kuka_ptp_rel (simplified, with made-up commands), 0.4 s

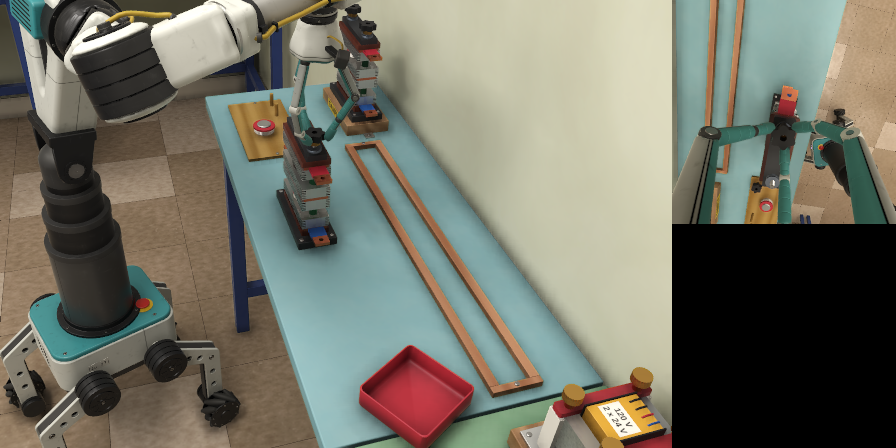R joints 55 118 -34 116 -66 96 48, 299 -465 221, 0 0 -100, -78 62 0, 30, tips 0 -21 198, 18 9 198, -20 13 199. Torso joints 248. Camera -305 -1291 828, 49 62 -61, 80 -60 4

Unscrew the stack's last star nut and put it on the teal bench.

PTP_REL {A1 4.78, A2 -3.25, A3 -1.63, A4 0.14, A5 -2.04, A6 3.65, A7 -48.55}
GRIP(15.2)
SET_middle({middle_x -0.5, middle_y -1.1, middle_z -0.5})
